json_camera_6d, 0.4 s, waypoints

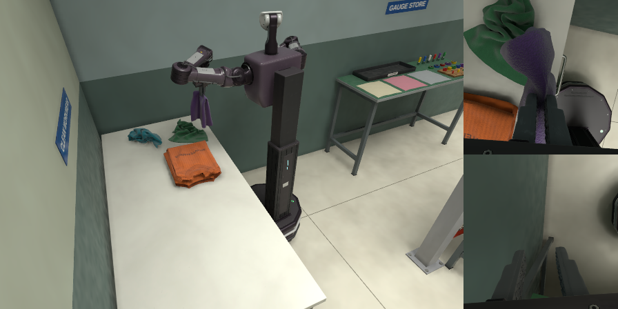R 126 -454 2193, -11 64 76, 51 69 -51, 32. L -189 -392 1845, -8 68 73, 87 -31 38, 8. Base. Camera 1921, -3 -80 -60
{"right": {"position": [0.126, -0.454, 2.193], "rotation": [0.852, -0.336, 0.402, 0.513, 0.691, -0.509], "gripper": 0.032}, "left": {"position": [-0.189, -0.392, 1.845], "rotation": [-0.488, -0.667, 0.563, 0.870, -0.314, 0.381], "gripper": 0.008}, "base": [0.000, 0.000, 0.000]}

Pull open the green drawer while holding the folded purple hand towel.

{"right": {"position": [0.126, -0.453, 2.193], "rotation": [0.852, -0.336, 0.403, 0.513, 0.692, -0.508], "gripper": 0.032}, "left": {"position": [-0.189, -0.392, 1.845], "rotation": [-0.483, -0.670, 0.564, 0.872, -0.311, 0.378], "gripper": 0.006}, "base": [0.000, 0.000, 0.000]}
